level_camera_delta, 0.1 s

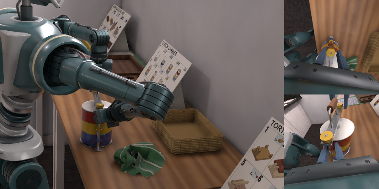R -104 682 1527, -46 50 74, 84 -2 53, 21. L -132 626 1679, -1 100 0, 100 1 7, 34. Base. Camera 1668, 3 35 93, 100 -8 0

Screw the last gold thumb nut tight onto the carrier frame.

R498500501500499500491 L499501501501475499480
